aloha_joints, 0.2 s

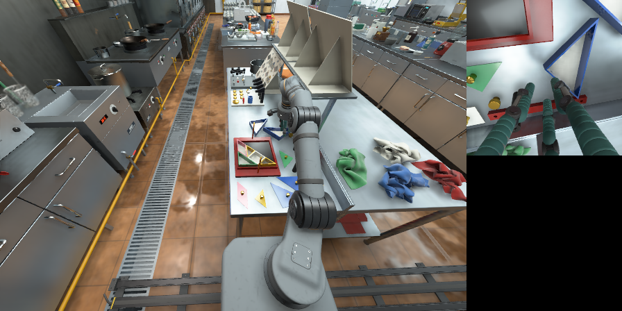R joints 27 -23 55 42 -38 88 26, 734 -165 912, 15 -21 -97, 80 60 -1, 36. Torso joints 679. Base. Camera 19 167 1511, 66 -2 -75, -3 -100 0
[0.473, -0.408, 0.962, 0.732, -0.656, 1.532, 0.453, 0.28, 0.679, 0.000, 0.000, 0.000]

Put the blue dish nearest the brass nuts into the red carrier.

[0.435, -0.357, 1.049, 0.650, -0.655, 1.475, 0.432, 0.28, 0.679, 0.000, 0.000, 0.000]
